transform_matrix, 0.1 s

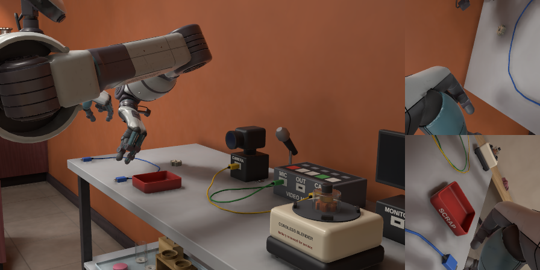R 476 185 81, -46 -4 -88, 0 -100 5, 21, tips 21 29 153, 22 87 155, 9 54 93. L 550 558 158, 31 48 -82, -86 52 -2, 22, tips 21 -28 153, 22 -87 155, 9 -54 92. Base. Camera -203 -1279 462, 55 81 -19, 83 -56 0
right matrix: 0.886 0.001 -0.465 0.476 -0.021 -0.999 -0.043 0.185 -0.464 0.047 -0.885 0.081; gripper: 0.021; thumb: 0.021 0.029 0.153; index: 0.022 0.087 0.155; middle: 0.009 0.054 0.093
left matrix: -0.418 -0.855 0.307 0.550 -0.707 0.518 0.481 0.558 -0.571 -0.016 -0.821 0.158; gripper: 0.022; thumb: 0.021 -0.028 0.153; index: 0.022 -0.087 0.155; middle: 0.009 -0.054 0.092
base: 0.000 0.000 0.000

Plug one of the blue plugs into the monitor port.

right matrix: 0.885 -0.019 -0.464 0.479 -0.031 -0.999 -0.019 0.183 -0.464 0.031 -0.885 0.079; gripper: 0.022; index: 0.022 0.088 0.155; middle: 0.009 0.054 0.094
left matrix: -0.414 -0.858 0.303 0.550 -0.706 0.513 0.487 0.559 -0.574 -0.012 -0.819 0.159; index: 0.023 -0.088 0.155; middle: 0.008 -0.054 0.092
